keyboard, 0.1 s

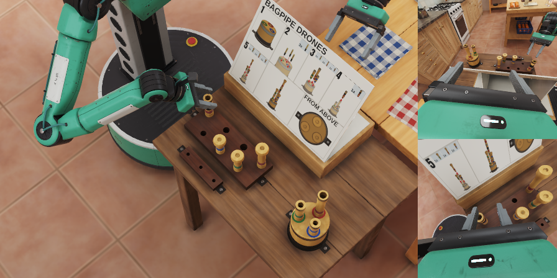R -90 1778 1020, 70 69 18, 25 0 -97, 44. L 288 1571 1054, -53 42 -74, -71 25 66, 110. Camera 1952, -5 89 45, 100 5 0

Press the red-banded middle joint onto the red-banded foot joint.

R> a4 f10 w8 q1
